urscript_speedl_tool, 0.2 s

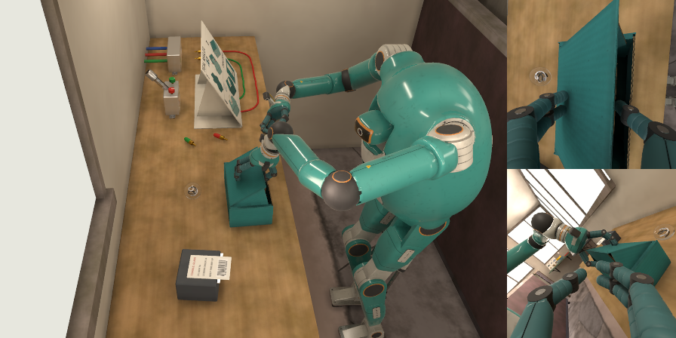R 86 953 1272, -24 7 -97, -73 64 23, 13, tips 0 -15 146, 12 15 146, -12 14 146. L 18 1018 1110, -33 92 22, 94 32 11, 67, tips 0 41 145, 12 -41 147, -12 -44 146. Base. Camera 1129, 2 66 75, 100 -2 0

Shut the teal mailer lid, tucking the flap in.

speedl(in_tool([0.000, 0.000, 0.000, 0.00, 0.00, 0.00]), a=5) # right
rq_move(229) # right
set_thumb([0.000, 0.000, 0.000]) # right
set_index([0.000, 0.000, 0.000]) # right
set_middle([0.000, 0.000, 0.000]) # right
speedl(in_tool([0.002, 0.023, -0.009, -0.17, -0.01, -0.03]), a=5) # left
rq_move(148) # left
set_thumb([0.000, 0.000, 0.000]) # left
set_index([0.000, 0.000, 0.000]) # left
set_middle([0.000, 0.005, 0.002]) # left
set_base([0.000, 0.000, 0.00])
